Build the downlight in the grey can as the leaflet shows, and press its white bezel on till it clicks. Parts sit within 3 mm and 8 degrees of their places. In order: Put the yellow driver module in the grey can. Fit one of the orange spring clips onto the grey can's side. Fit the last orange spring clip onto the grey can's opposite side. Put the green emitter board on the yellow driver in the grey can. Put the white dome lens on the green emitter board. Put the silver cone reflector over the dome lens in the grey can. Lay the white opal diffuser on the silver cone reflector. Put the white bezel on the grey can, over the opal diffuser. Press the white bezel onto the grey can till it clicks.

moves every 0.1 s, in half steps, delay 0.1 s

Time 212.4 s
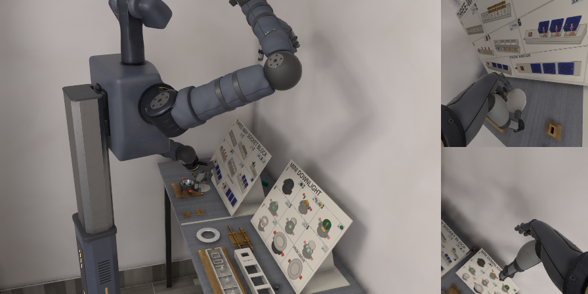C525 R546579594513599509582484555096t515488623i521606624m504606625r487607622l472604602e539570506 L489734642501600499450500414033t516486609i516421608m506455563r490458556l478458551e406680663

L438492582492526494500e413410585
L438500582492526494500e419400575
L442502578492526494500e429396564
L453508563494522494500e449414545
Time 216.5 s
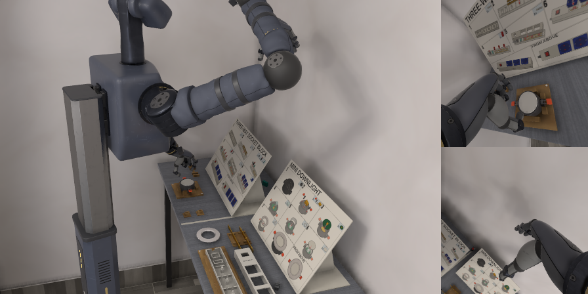C525 R546579594513599509582484555096t515488623i521606624m504606625r487607622l472604602e539570506 L469731666503600502426503433038t516489614i515417615m506457574r490460565l479461559e383654685

hold
hold
hold
L500500500500508500500
L501502498500518500500
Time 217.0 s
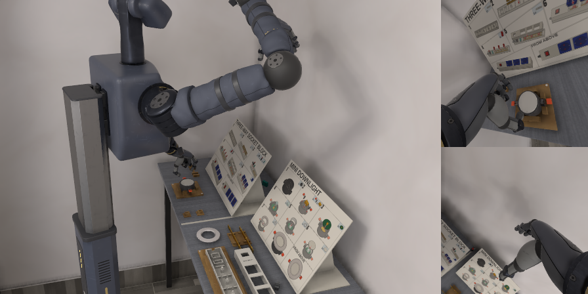C525 R546579594513599509582484555096t515488623i521606624m504606625r487607622l472604602e539570506 L469732666502600502424503435038t516489614i515417615m506457574r490460566l479461559e383654685

L502506496500526500500
L503508495500532500500
L502508496499534502500
L502508496499536502500
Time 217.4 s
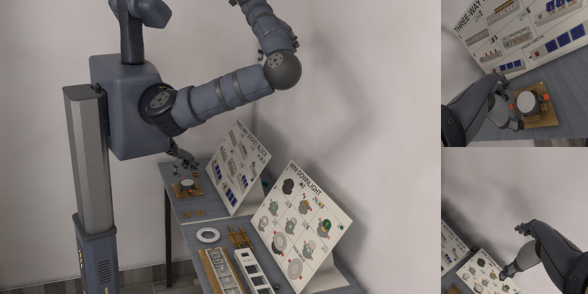C525 R546579594513599509582484555096t515488623i521606624m504606625r487607622l472604602e539570506 L470733666502600502413503450038t516489614i515417615m506457574r490460566l479461559e382651687

L503508495499536502500
L503508495499536502500
L503508495498534499500
L503508495498534499500
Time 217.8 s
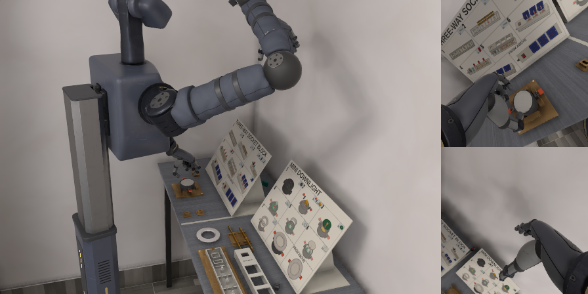C525 R546579594513599509582484555096t515488623i521606624m504606625r487607622l472604602e539570506 L470735664502600501403502478038t515489614i515417615m506457574r490460566l479461559e383646690

L502508496499534502500
L505508496499536502500
L503510495499536502500
L503512495500534500500
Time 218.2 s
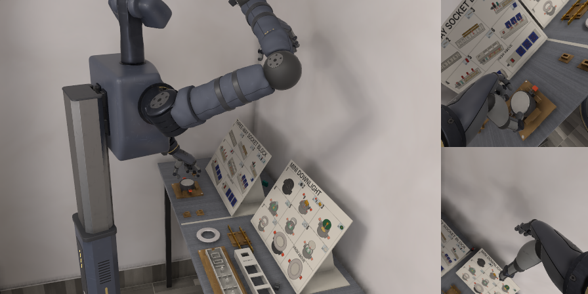C525 R546579594513599509582484555096t515488623i521606624m504606625r487607622l472604602e539570506 L471737663501600500400501504038t515489614i515417615m506457574r490460566l479461559e387643693

L502516496500526500500
L501518498500518500500
L501514498500510500500
L500510500
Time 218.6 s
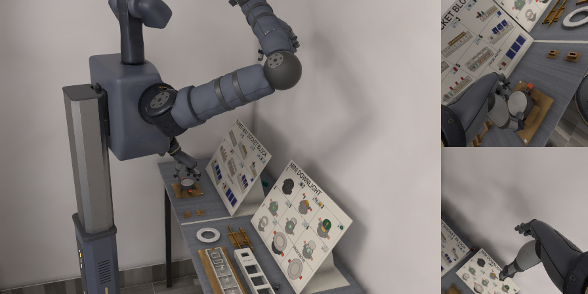C525 R546579594513599509582484555096t515488623i521606624m504606625r487607622l472604602e539570506 L471740663501600500402501518038t515489614i515417615m506457574r490460566l479461559e390643695

L500506500
L500506500
L497504501
L496500503
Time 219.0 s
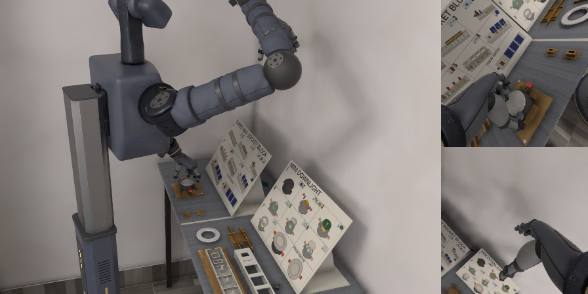C525 R546579594513599509582484555096t515488623i521606624m504606625r487607622l472604602e539570506 L471741663501600500402501519038t515489614i515417615m506457574r490460566l479461559e391644695

L495500504
L494500503
L494500503
L494500503
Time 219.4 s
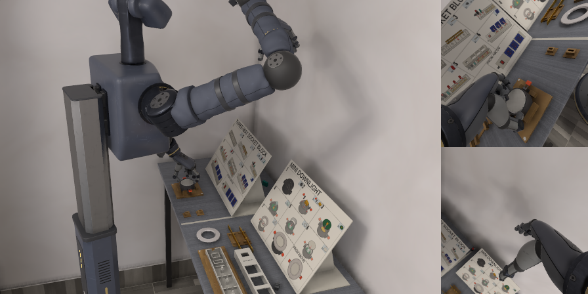C525 R546579594513599509582484555096t515488623i521606624m504606625r487607622l472604602e539570506 L470741664501600500402501518038t515489614i515416615m506457574r490460566l479461559e390643695

hold
L497500501
L499494502
L499486502
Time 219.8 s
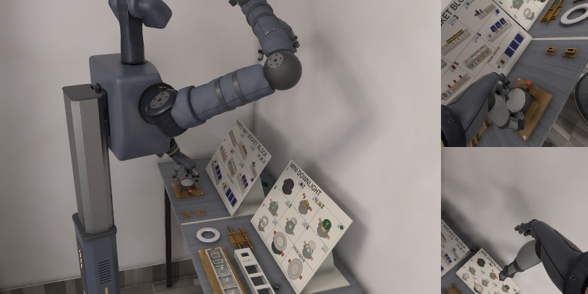C525 R546579594513599509582484555096t515488623i521606624m504606625r487607622l472604602e539570506 L470741664501600500402501519038t515489614i515415615m506457574r490460566l479461559e389643695

L501474503
L503466504
L506464510499500497500
L508468515500500496500
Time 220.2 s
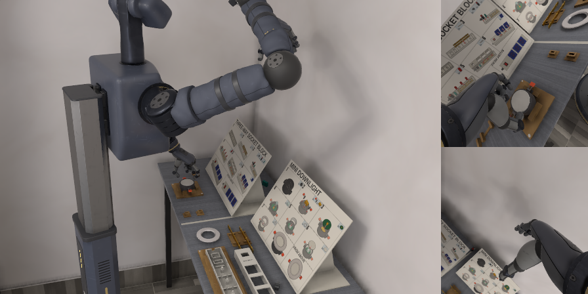C525 R546579594513599509582484555096t515488623i521606624m504606625r487607622l472604602e539570506 L470735665501600500402501518038t515489614i515417615m506457574r490460566l479461559e388638696

L509478514500500496500
L504488509499500497500
hold
hold
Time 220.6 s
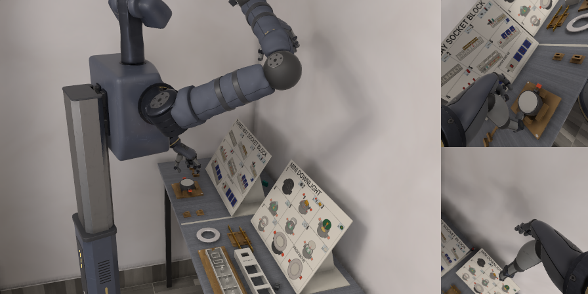C525 R546579594513599509582484555096t515488623i521606624m504606625r487607622l472604602e539570506 L471731667504600500402504518038t515489614i515417615m506457574r490460566l479461559e388636697

L501500498
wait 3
Lt500501501i500499501m500500501
Lt500505505i501494506m499499512
Lt501512509i504485510m498486535
Lt500518508i505481507m499456547
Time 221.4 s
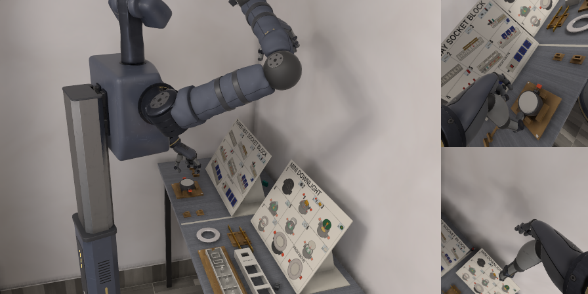C525 R546579594513599509582484555096t515488623i521606624m504606625r487607622l472604602e539570506 L472731667504600499402504519043t516493617i515412619m506457582r490460566l479461559e388636697

Lt500516504i506486503m501442537
Lt500510500i506494500m502452515
Lt499504499m501475501
Li502500500
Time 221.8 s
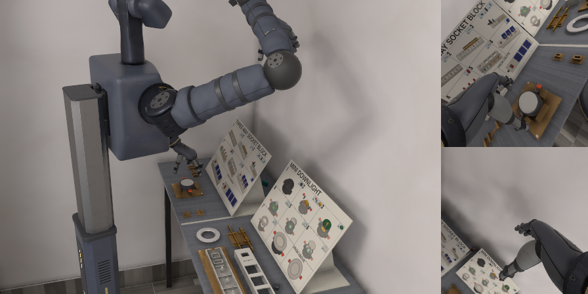C525 R546579594513599509582484555096t515488623i521606624m504606625r487607622l472604602e539570506 L472731667504600499402504519096t516510624i522394624m506402626r490460566l479461559e388636697

hold
Lt500501500m500499500
L504498484500504500500
L512498461500508500500
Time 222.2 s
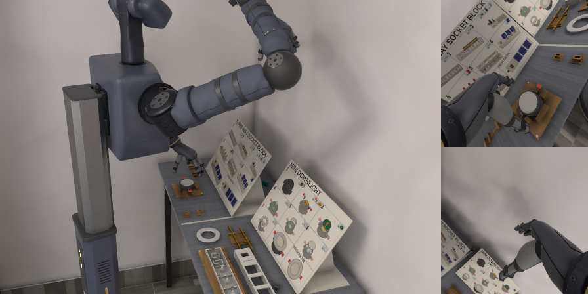C525 R546579594513599509582484555096t515488623i521606624m504606625r487607622l472604602e539570506 L472731667504600500402504519096t515512623i524396625m506394625r490460566l479461559e388636697

L523500433500512500500
L528500413501516503500e540536497
L531500401501520503500e553542494
L532498399500520500500e553546490
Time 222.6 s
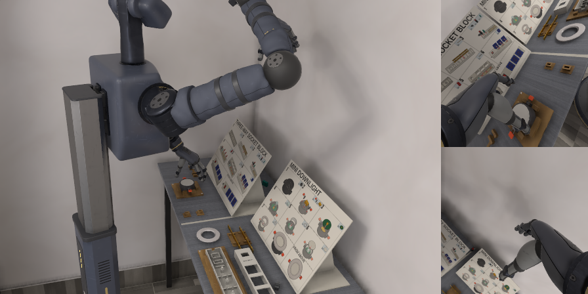C525 R546579594513599509582484555096t515488623i521606624m504606625r487607622l472604602e539570506 L476731652503600499404503529096t515513623i524396625m506393625r490460566l479461559e396643696

L531500396500520500500
L532498399500518500500
L532498399499518502500
L532500399501520503500
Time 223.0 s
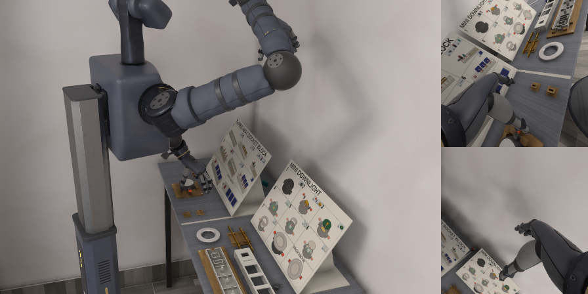C525 R546579594513599509582484555096t515488623i521606624m504606625r487607622l472604602e539570506 L483731630502600499409502542096t515512623i524396625m506393625r490460566l479461559e408654691

L532500399502520501500
L532500399500520500500e575542461
L532502399500520500500e580536457
L532502399500520500500
